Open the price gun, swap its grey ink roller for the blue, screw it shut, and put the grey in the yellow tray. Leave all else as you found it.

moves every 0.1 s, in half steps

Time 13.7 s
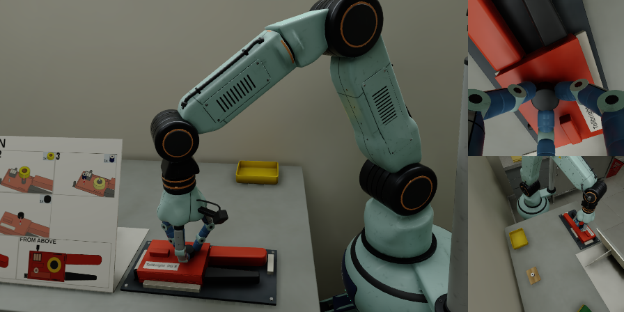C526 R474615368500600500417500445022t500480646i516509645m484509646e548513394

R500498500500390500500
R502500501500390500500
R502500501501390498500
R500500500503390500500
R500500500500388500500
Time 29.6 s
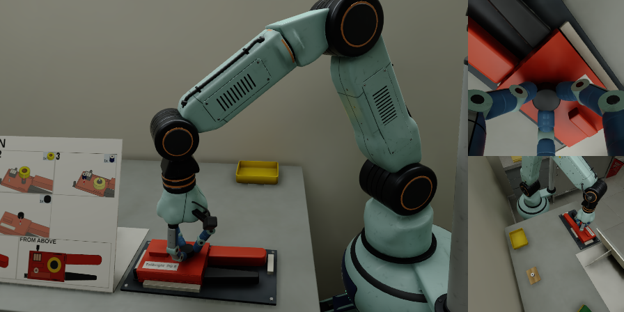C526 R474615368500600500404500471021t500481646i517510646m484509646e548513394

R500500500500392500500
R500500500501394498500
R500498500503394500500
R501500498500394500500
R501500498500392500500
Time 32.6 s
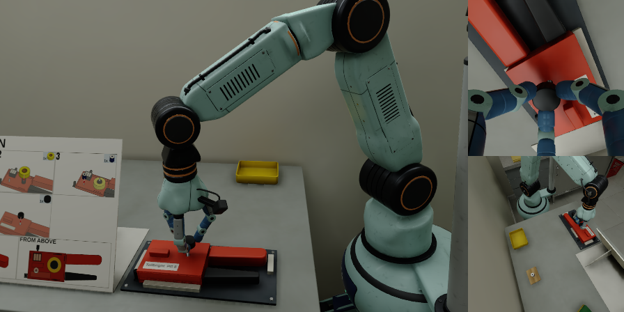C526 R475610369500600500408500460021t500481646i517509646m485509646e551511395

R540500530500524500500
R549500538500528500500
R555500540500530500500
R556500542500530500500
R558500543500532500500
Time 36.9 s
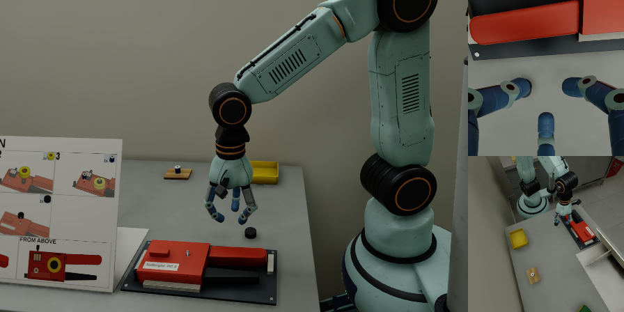C526 R496609388500600500428500569038t500473646i523513647m477514646e573504402

R454500477500534500500
R455500479499534502500
R454500477499534502500
R455500476499534502500
R454500477499534502500
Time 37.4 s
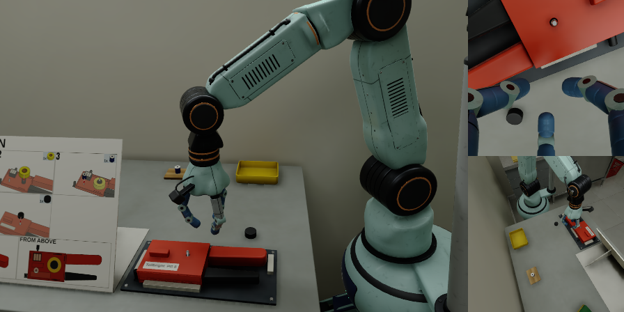C526 R483609382500600500454500589038t500473646i523513647m477514646e561507400

R454500477500534500500
R454500477500534500500
R455500476499534502500
R455500476499534502500
R454500477499536502500
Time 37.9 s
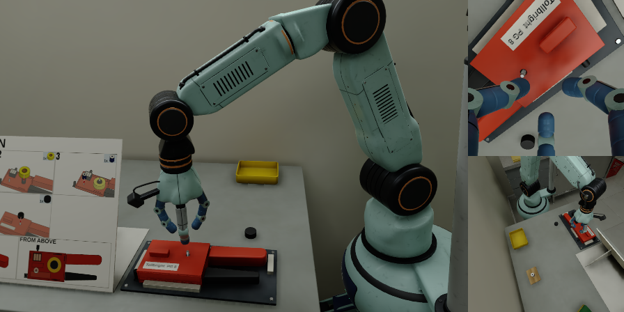C526 R471609375500600500486500599038t500473646i523513647m477514646e550512396

R455500479500536500500
R463500482502534501500
R472502484500532503500
R473510485499522502500
R473518488500512500500
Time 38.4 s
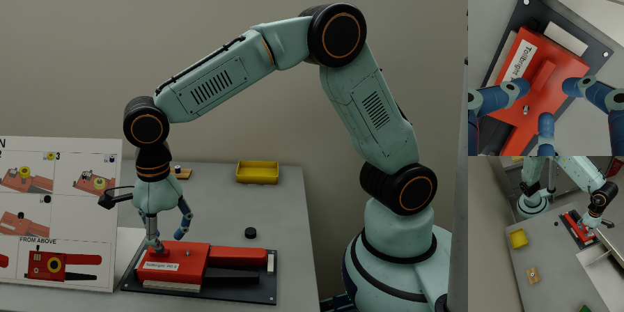C526 R462610370500600500513500599038t500473646i523513647m477514646e541517393

R481522492
R493522496
R500520500
R502516501
R500508500
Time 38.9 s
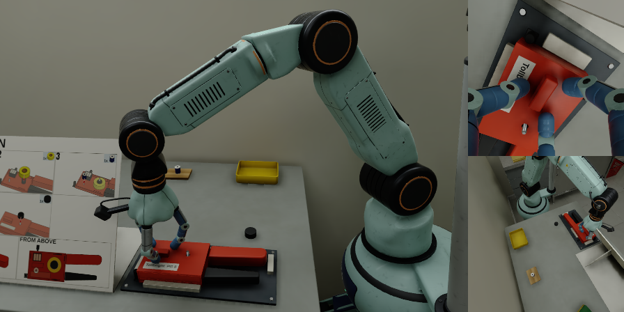C526 R460616370500600500514500599038t500473646i523513647m477514646e538519392

hold
hold
Rt500505500i495497500m504497500
Rt500511500i490494500m510494500
hold
Rt500503499i494497498m505497498
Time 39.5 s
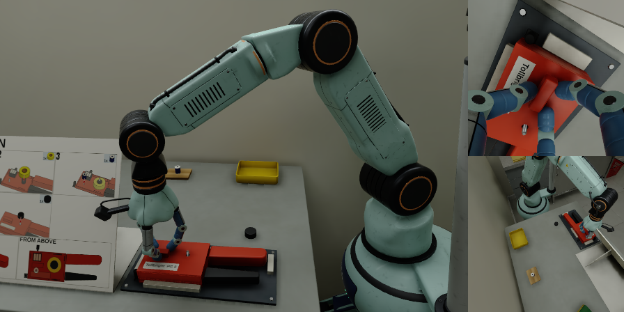C526 R460616370500600500514500599020t500482647i516509647m484510647e538519392

Rt500514493i480489488m518489489
Rt500526483i468481473m531482475
Rt500533478i466479468m534479469
R500492500t500533476i475479474m526480475
R500484500t500532478i472479470m528480472
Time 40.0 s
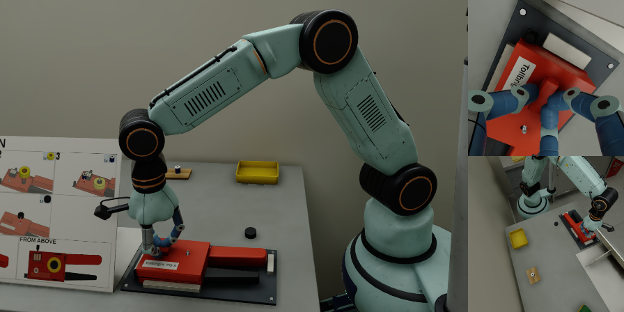C526 R460615370500600500514500599007t500484644i505508642m494508641e538519392

R500476500
R502470501m528479471
R508462506t500531479
R516456516m528479472
R536468538
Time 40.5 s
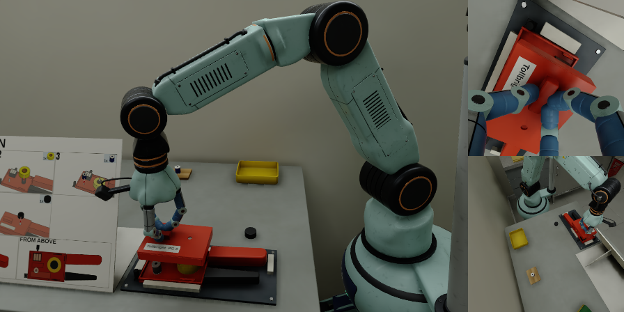C526 R462605372500600500514500599007t500484644i505508642m494508641e542516393

R552488559
R556498573
R551500579500498500500i472479471
R542500584m527480472
R531500588
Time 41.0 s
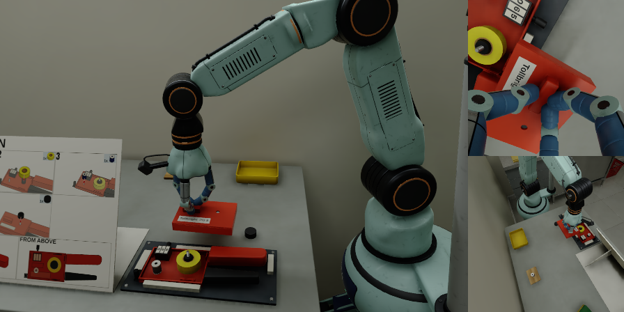C526 R476604394499600499513501599007t500484644i505508642m494508641e556509400

R521500593
R513502591501498498500t500530480m527480473
R505522575
R502544557
R500556531i473479472
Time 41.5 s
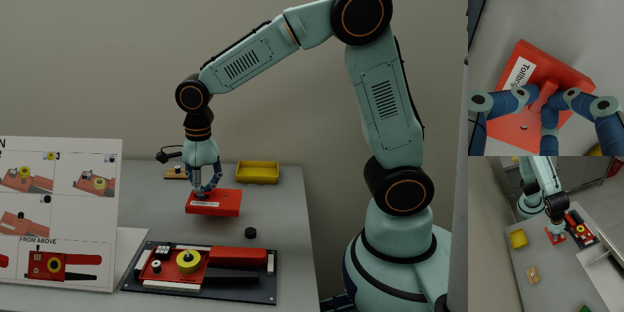C526 R478611414500600499512501599007t500484644i505508642m494508641e557509404

R498554509
R498546499
R498534499
R500518500
hold
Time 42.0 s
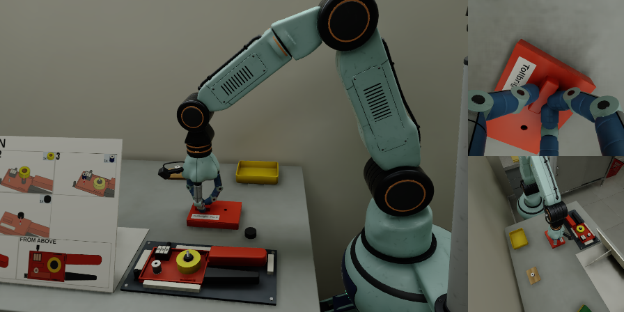C526 R478620414500600500512500599007t500484644i505508642m495508641e552511404

hold
R500500500t500524486i478483480m521484481
Rt500508496i492494495m508494495
Rt500499500i501500500m499500500
Rt500497500i503501500m497502500
Rt500496500i504502500m496502500
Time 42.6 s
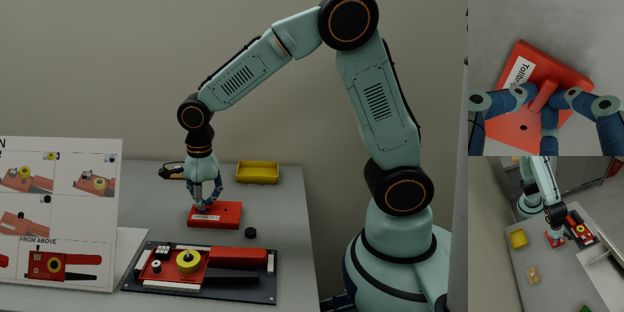C526 R478620414500600500512500599011t500481645i506509643m493509642e552511404

Rt500491500i512504502m490504502
Rt500490501i514504503m488504503
Rt500495502i512504504m489503504
Rt500499501i508502502m492502503
hold
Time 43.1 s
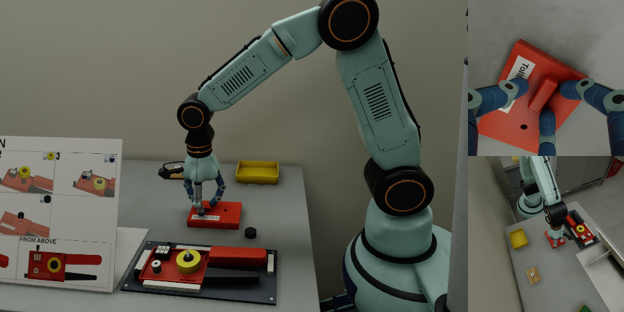C526 R478620414500600500512500599035t500472647i521513646m480513646e552511404

hold
R500486500t500505500i497498500m502498500
R501470498
R501456493m503498500
R500452482t500503499i496498499m504497499
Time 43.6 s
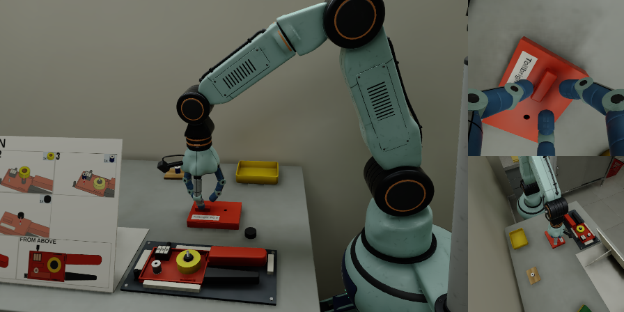C526 R478614413499600500512500599030t500477646i520512646m480512646e555510404

R496468452t500509496i488493495m513493494
R493486424t500503499i497498499m503498499
R488496412t500507498i492495497m508495497
R483500408498502499500t500495502i506503503m493504503
R475500411t500495502i506503503
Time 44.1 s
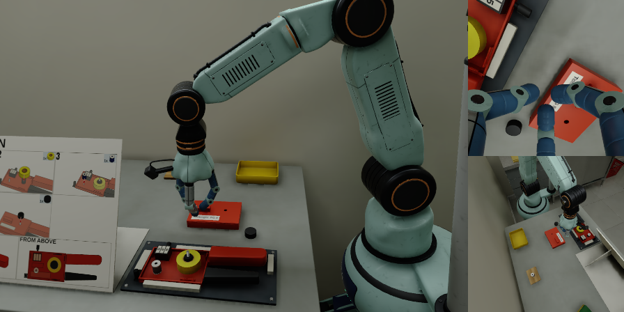C526 R476610394500600500513500599013t500484644i512507644m488507644e555510400

R465500414m493504503
R457500417
R450500422
R450500432
R452502439499502502500
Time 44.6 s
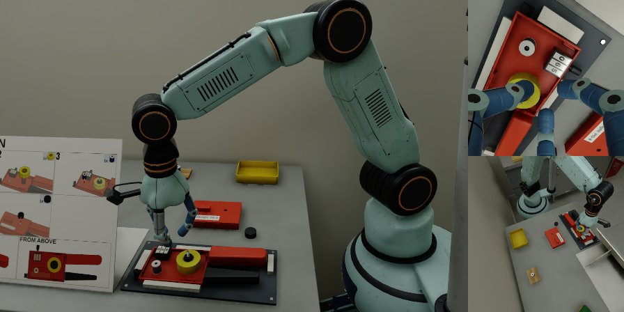C526 R464610372501600500513499599027t500478646i519511647m481511646e543516394

R462510455
R473516470
R486512486
hold
hold
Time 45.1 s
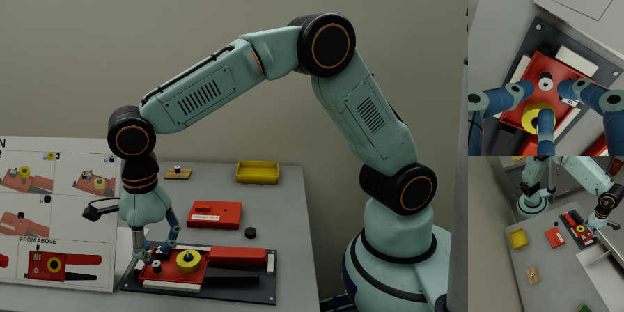C526 R458612365500600500514500599027t500478646i519511647m481511646e536520390

hold
hold
R500514500
R500528500
R500530500
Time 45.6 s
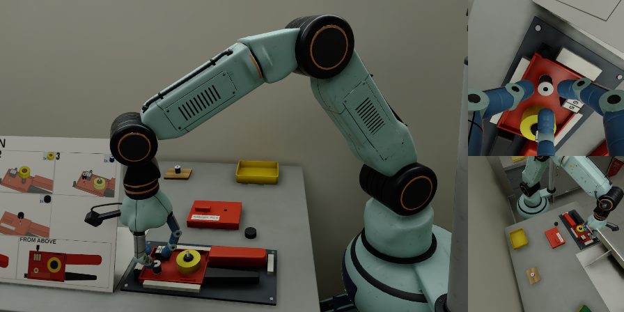C526 R458615365500600500514500599027t500478646i519511647m481511646e536521390

R500528500
R500524500
R500520500
R500512500
hold
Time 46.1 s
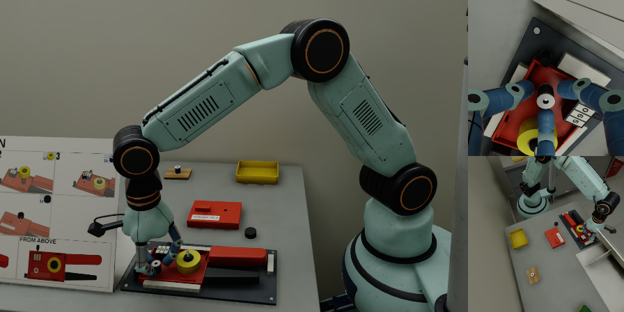C526 R458621365500600500514500599027t500478646i519511647m481511646e534522389

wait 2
Rt500505500i496498500m504498500
hold
Ri495497500m504498500
Rt500505500i495497500m504497500
Rt500505500i496497500m504497500
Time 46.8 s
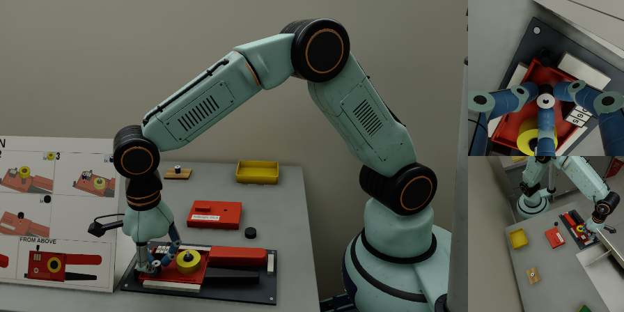C526 R458621365500600500514500599017t500483646i514508647m485509647e534522390

Rt500501500i499499500m501499500
Rt500505497i492495495m508496495
Rt500511494i484491490m515492491
Rt500515492i480489487m519489488
hold
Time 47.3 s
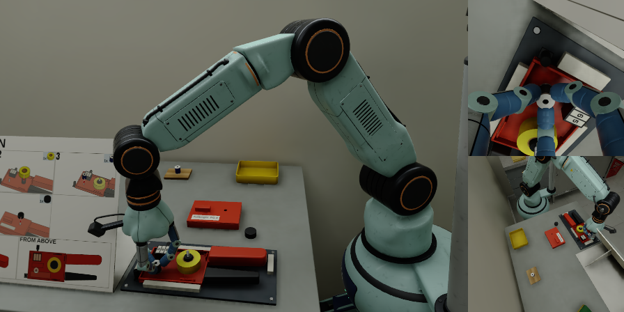C526 R458621365500600500514500599012t500486646i512506646m487507646e534522390

R500494500
R500486500t500513493
R500478500
R500470500
R506460505
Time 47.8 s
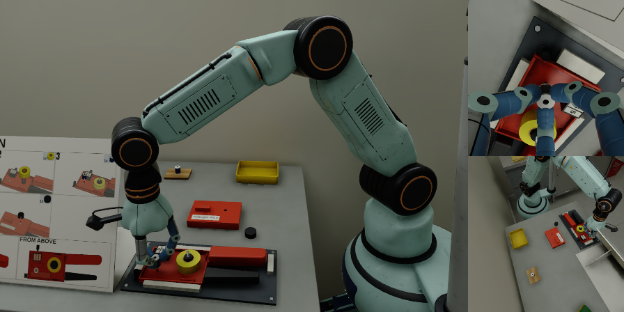C526 R458616365500600500514500599012t500486645i512506646m487507646e535521390

R513450513
R530456533
R552478556
R565494575
R565498585
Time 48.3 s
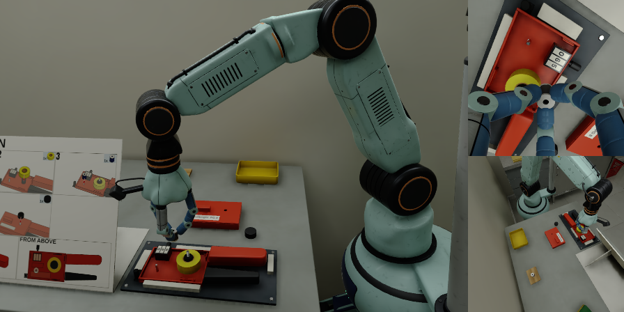C526 R468608376499600500514500599011t500486645i512506646m487507646e548513396

R555498590
R544500594
R528502598i481491488m519491488
R508500603
R487500603
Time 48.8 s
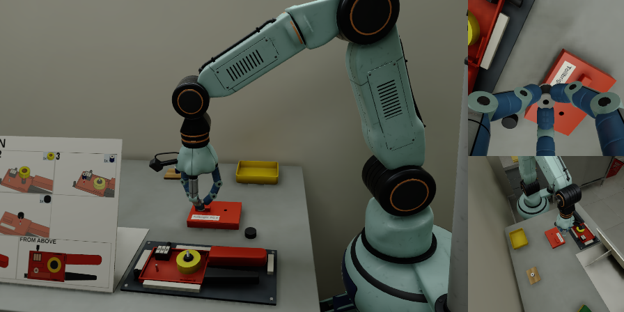C526 R478608403499600499514501599011t500486645i512506646m487507646e558508402

R469500599
R455500595
R443500590
R442512582503500500500
R447532570
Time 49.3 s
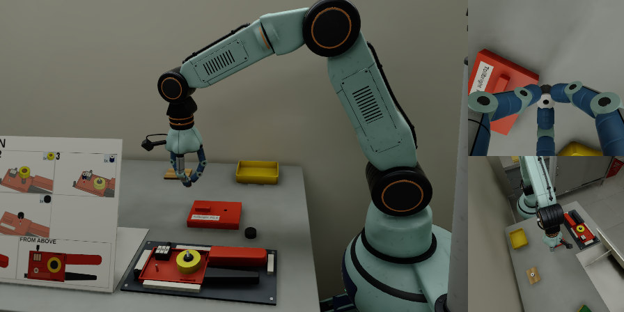C526 R466609428500600499514501599011t500487645i512506646m487507646e545515409

R462548546
R481560520
R496556505
R500544500
R501528498
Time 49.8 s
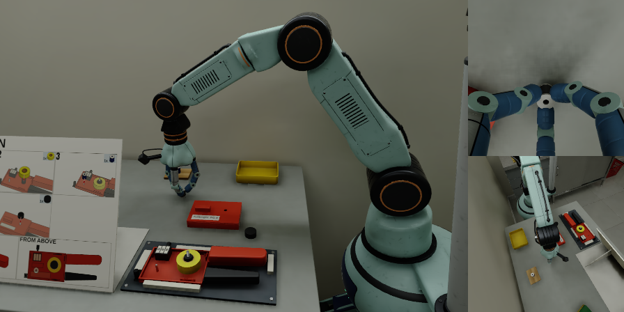C526 R461623435500600500514500599011t500487645i512506646m487507646e536521413

R498510499
hold
R500500500
hold
Rt500506497i490495495m510496495
Rt500500501i499500500m501500500
Rt500498500i502501500m498501500
Rt500496500i503502500m497502500
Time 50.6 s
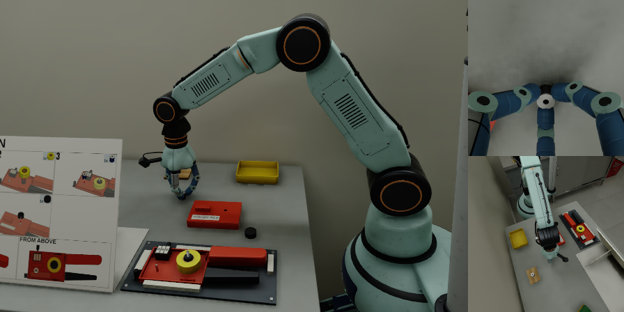C526 R460624435500600500514500599015t500485646i513507646m486508646e536521413

Rt500496499i504502499m496502499
hold
Rt500497500i503502500m498501500
Ri503502501m498501501
Rt500498501
Rt500498501m499501501
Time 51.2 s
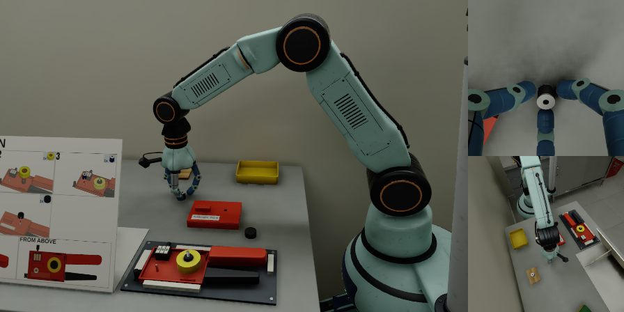C526 R460624435500600500514500599026t500479646i519510646m481510646e536521413

hold
hold
R500486500
R500470500
R499456507
R496450520
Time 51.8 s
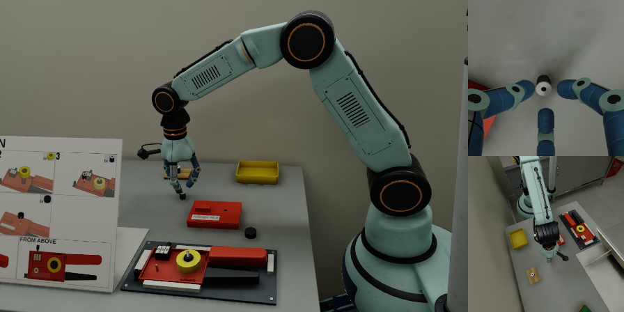C526 R460617436500600500514500599027t500478647i519510646m481511646e538520412

R489464548
R481480573
R478494589
R477498593
R480500587
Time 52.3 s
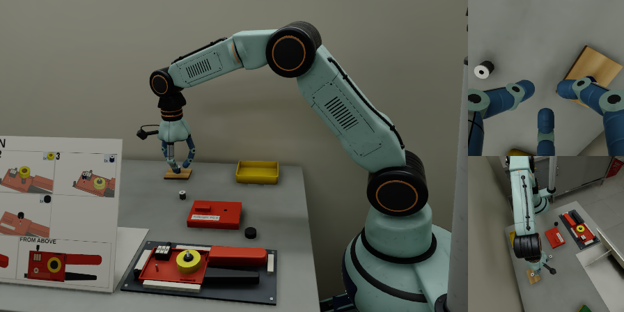C526 R455612457500600499514501599027t500478647i519510646m481511646e533526420

R482500581
R485500565
R488500549
R494500526
hold
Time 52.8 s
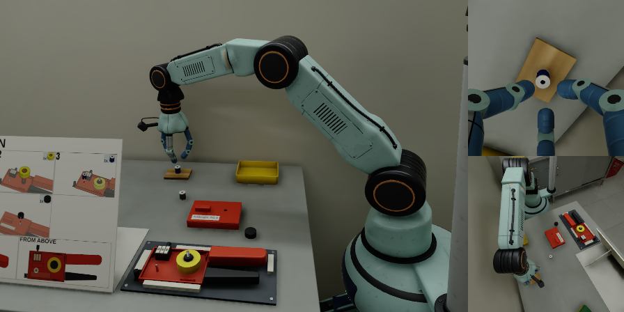C526 R452612470500600500514500599027t500478647i519510646m481511646e527534429

hold
hold
R500508497
R499516494
R498522493
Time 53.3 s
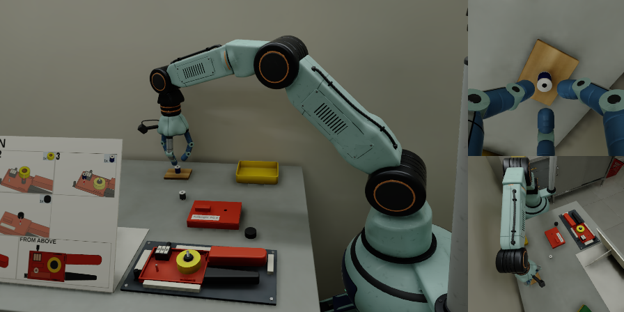C526 R452615470500600500514500599027t500478647i519510646m481511646e527534428

R498524496
R498524499
R500522500
R501520498
R500516500
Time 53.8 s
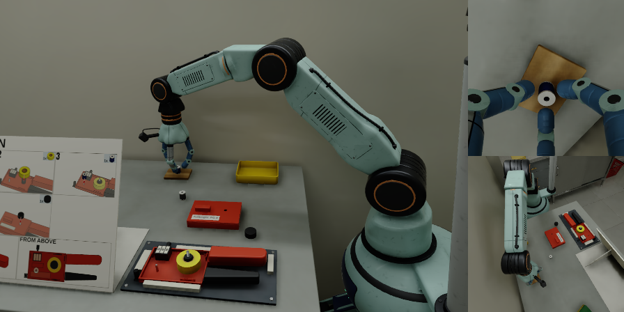C526 R452621469500600500514500599027t500478647i519510646m481511646e526535429

hold
hold
hold
Rt500505500i496498500m504498500
hold
Rt500505500i496498500m504498500
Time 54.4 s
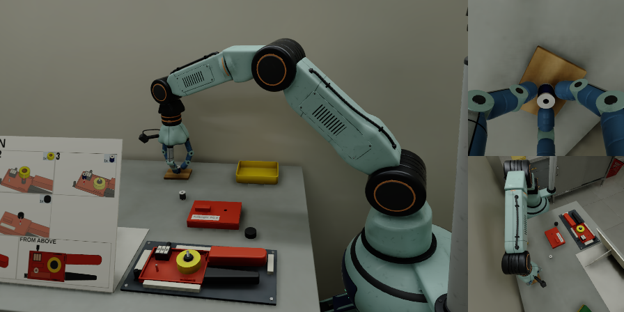C526 R452621469500600500514500599020t500482647i516509647m484509647e526535429

Rt500505500i496498500m504497500
Rt500505500i496498500m504497500
Rt500502499i497498499m503498499
Rt500507496i490494494m510494494
Rt500513493i483490489m517490489
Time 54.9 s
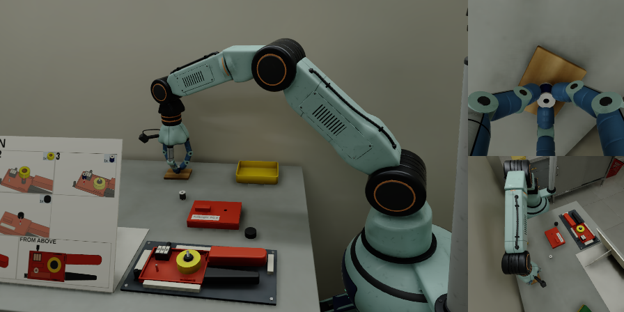C526 R452621469500600500514500599013t500486646i513507646m487507646e526535429

R500498500t500515492i481489488m519490488
R500490500
R500480500
R500474500
R503464497m519490488
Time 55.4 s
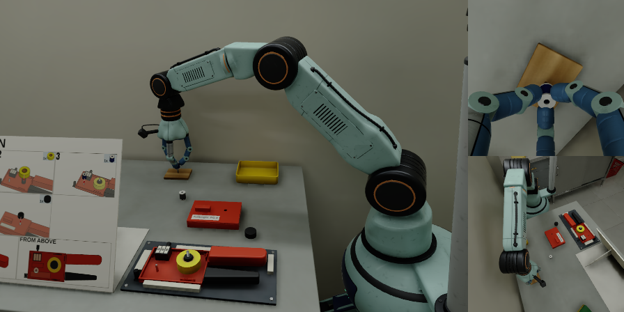C526 R452617469499600500514500599011t500487646i513507646m487507646e527534428

R509452492
R525452476
R550468453
R566484436
R573494428
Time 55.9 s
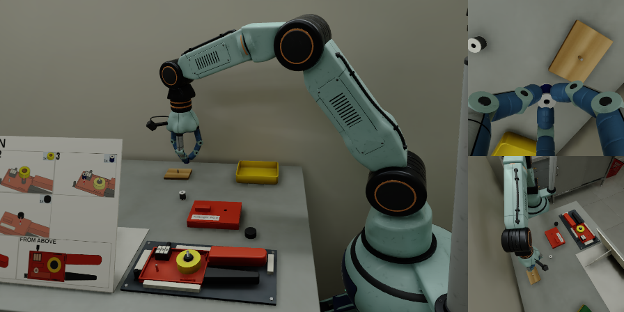C526 R463608458499600500514500599011t500487646i513506646m488507646e537522421

R571500424
R568500421
R563500417
R558500415i481491489
R550500412
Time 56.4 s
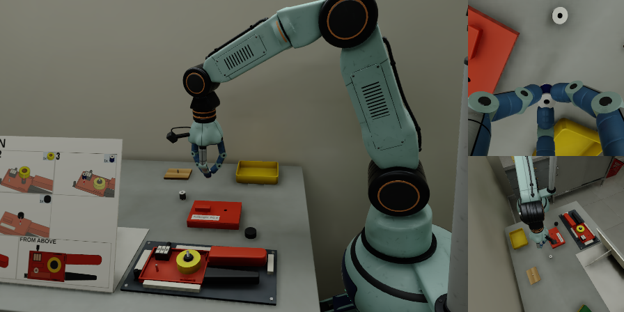C526 R481608435499600501514500599011t500487646i512507646m488507646e555510408

R540500405
R526500402
R511500400
R495500400
R481500401
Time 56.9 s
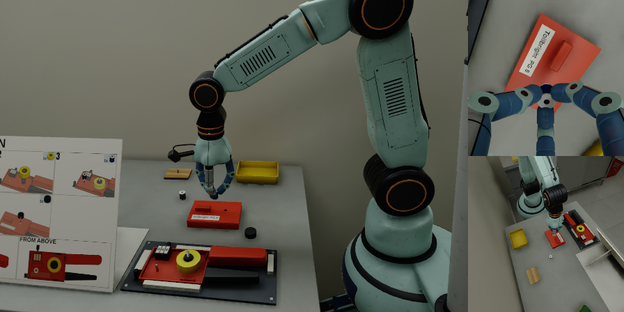C526 R485608408500600501514499599011t500487645i512507646m487507646e564506403

R468500404
R457500405
R447500407
R442500410
R438500415
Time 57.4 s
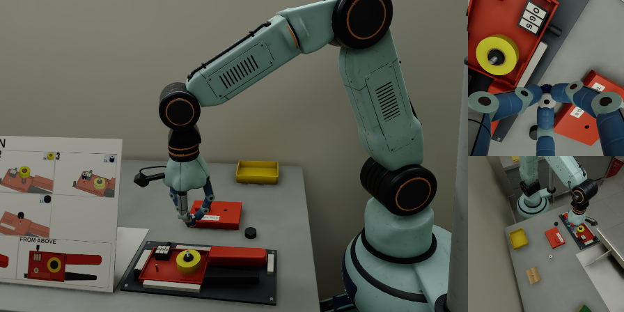C526 R473608383500600501514499599011t500487645i512507646m487507646e554510399

R434500419
R435502425
R444506433
R458512450
R476520472
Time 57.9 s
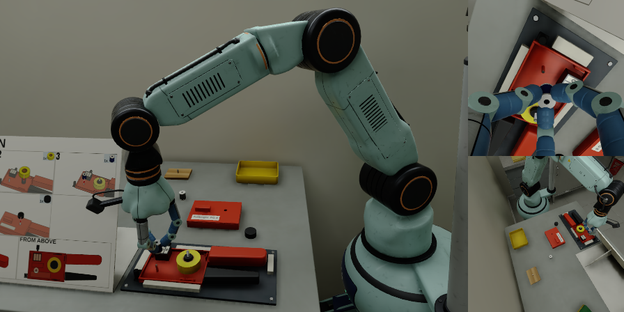C526 R459610365501600501514499599011t500487645i512507646m487507646e539519391

R489520488
R495510496
Rt500513493m519491488
hold
hold
R500512500
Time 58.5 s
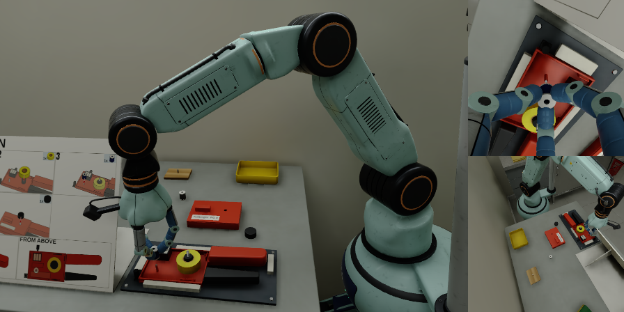C526 R458612365500600500514500599011t500487645i512507646m488507646e537520390

R500522500
R500524500
R500518500
R500514500
R500512500
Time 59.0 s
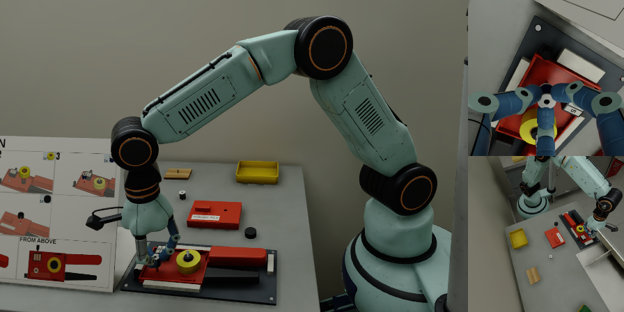C526 R458617365500600500514500599011t500487645i512507646m488507646e535521390

hold
R500502500
hold
hold
R500508500
R500514500
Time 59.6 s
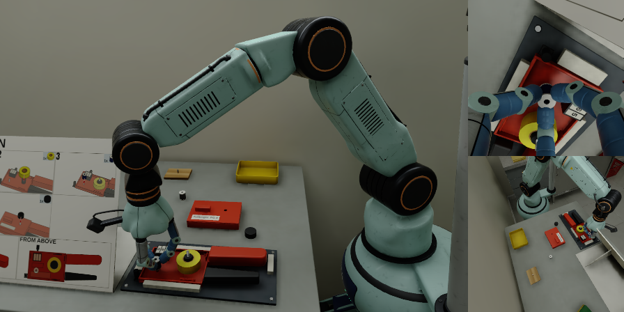C526 R458619365500600500514500599011t500487645i512507646m488507646e535521390

R500516500
R500516500
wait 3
Rt500510495i485493492m515494492
Rt500503499i495498498m505498498
Rt500499500i501500500m499500500
Rt500497500i503501500m497501500
